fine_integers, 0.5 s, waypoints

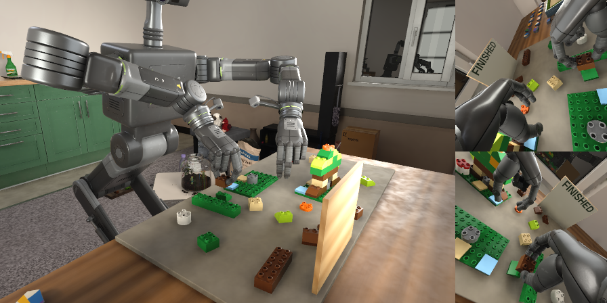R 453 -132 819, 0 -1 -100, 100 1 0, 25, tips 16 25 124, 24 66 125, 7 66 125, -10 43 56, -22 42 51. L 560 -17 828, 2 -5 -100, -49 87 -5, 41, tips 15 -19 125, 23 -75 126, 6 -75 126, -10 -41 64, -22 -40 57. Base. Camera 880 -691 1117, -57 76 -31, 80 60 1
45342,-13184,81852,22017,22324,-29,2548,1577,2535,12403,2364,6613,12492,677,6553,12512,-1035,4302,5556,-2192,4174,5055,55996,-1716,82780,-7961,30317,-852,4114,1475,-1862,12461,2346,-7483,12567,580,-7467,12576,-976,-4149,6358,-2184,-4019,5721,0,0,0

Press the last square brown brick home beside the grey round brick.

45946,-3995,79659,21922,22433,41,1095,1835,5687,11207,2154,5036,11992,553,4780,11719,-1058,4334,5538,-2151,4171,5049,69164,-1575,83376,-16611,25579,-1954,4100,1460,-1878,12461,2337,-7475,12569,578,-7457,12580,-976,-4049,6558,-2170,-3992,5887,-4,-7,-2
